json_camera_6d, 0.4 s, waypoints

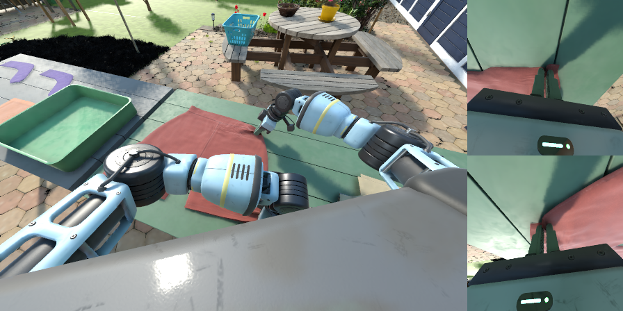R 108 -110 713, -40 40 83, -33 78 -53, 7. L 95 191 505, -12 53 84, -45 73 -52, 6. Base. Head -12 55. Camera 1338, 0 -57 -82
{"right": {"position": [0.108, -0.110, 0.713], "rotation": [0.858, 0.483, 0.178, -0.329, 0.781, -0.532], "gripper": 0.007}, "left": {"position": [0.095, 0.191, 0.505], "rotation": [0.887, 0.438, -0.148, -0.446, 0.727, -0.522], "gripper": 0.006}, "base": [0.000, 0.000, 0.000], "head": [-0.210, 0.959]}

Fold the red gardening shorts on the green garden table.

{"right": {"position": [0.107, -0.105, 0.715], "rotation": [0.859, 0.483, 0.172, -0.330, 0.777, -0.536], "gripper": 0.007}, "left": {"position": [0.095, 0.191, 0.509], "rotation": [0.887, 0.439, -0.145, -0.446, 0.730, -0.518], "gripper": 0.007}, "base": [0.000, 0.000, 0.000], "head": [-0.208, 0.959]}
